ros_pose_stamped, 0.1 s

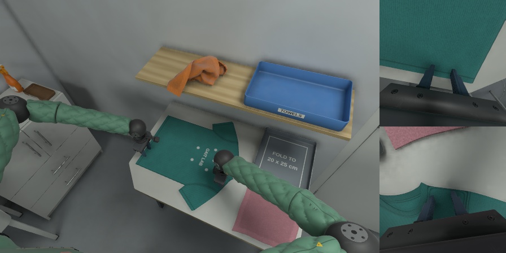R 640 -375 15, 0 0 -100, -99 16 0, 39. L 712 55 15, 0 0 -100, -99 16 0, 39. Base. Camera 170 -420 1072, 57 22 -79, 27 -96 -7
right_pose: {position: {x: 0.6401, y: -0.3754, z: 0.0148}, orientation: {x: 0.647, y: -0.763, z: 0.001, w: 0.002}}
right_gripper: {position: 0.0391}
left_pose: {position: {x: 0.7118, y: 0.0549, z: 0.0154}, orientation: {x: 0.648, y: -0.762, z: -0.001, w: 0.001}}
left_gripper: {position: 0.0391}
base: {forward: 0.0000, left: 0.0000, turn_left: 0.000}

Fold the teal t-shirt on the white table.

right_pose: {position: {x: 0.6398, y: -0.3760, z: 0.0124}, orientation: {x: 0.647, y: -0.763, z: 0.001, w: 0.001}}
left_pose: {position: {x: 0.7115, y: 0.0552, z: 0.0123}, orientation: {x: 0.648, y: -0.762, z: 0.000, w: 0.000}}
